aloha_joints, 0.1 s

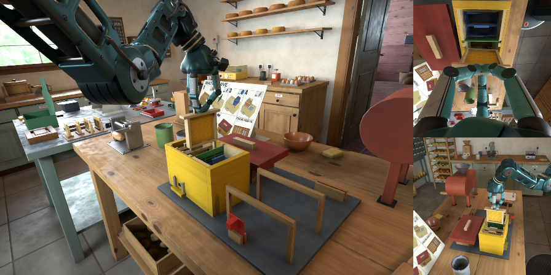R joints -60 38 85 -34 -101 -126, 383 414 278, -3 5 -100, -99 11 4, 5, tips 0 -10 150, 6 4 151, -14 8 152. Torso joints 810. Base. Camera 247 -202 429, 22 91 -36, 97 -25 -6
[-1.043, 0.663, 1.489, -0.595, -1.769, -2.206, 0.04, 0.000, -0.010, 0.150, 0.006, 0.004, 0.151, -0.014, 0.008, 0.152, 0.810, 0.000, 0.000, 0.000]

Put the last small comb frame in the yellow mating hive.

[-1.036, 0.635, 1.501, -0.571, -1.730, -2.208, 0.00, 0.000, -0.007, 0.148, -0.003, -0.001, 0.146, -0.003, 0.002, 0.146, 0.809, 0.000, 0.000, 0.000]
